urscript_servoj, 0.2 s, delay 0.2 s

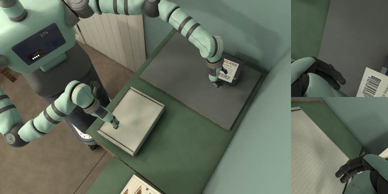R joints 66 20 -50 104 72 -119 100, 481 35 102, -3 -1 -100, 97 25 -3, 47, tips 13 10 104, 18 69 105, 4 69 105. L joints 81 65 -77 47 109 -68 -70, 653 528 129, 34 70 -63, -28 71 64, 28, tips 13 -19 104, 18 -59 105, 3 -60 105. Torso joints 257. Base. Camera 826 -3 925, -36 24 -90, 64 77 -5
servoj([1.1440, 0.3574, -0.8788, 1.8134, 1.2604, -2.0758, 1.7416]) # right
rq_move(106) # right
set_thumb([0.013, 0.010, 0.104]) # right
set_index([0.018, 0.069, 0.105]) # right
set_middle([0.004, 0.069, 0.105]) # right
servoj([1.4167, 1.1283, -1.3491, 0.8162, 1.9040, -1.1891, -1.2257]) # left
rq_move(167) # left
set_thumb([0.013, -0.019, 0.104]) # left
set_index([0.018, -0.059, 0.105]) # left
set_middle([0.003, -0.060, 0.105]) # left
set_torso([0.257])
set_base([0.000, 0.000, 0.0000])

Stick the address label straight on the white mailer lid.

servoj([1.1470, 0.3570, -0.8776, 1.8138, 1.2643, -2.0797, 1.7441]) # right
rq_move(107) # right
set_thumb([0.013, 0.009, 0.104]) # right
set_index([0.018, 0.070, 0.105]) # right
servoj([1.4044, 1.1198, -1.4084, 0.7899, 1.9369, -1.1206, -1.2735]) # left
set_torso([0.256])
set_base([0.000, 0.000, -0.0003])
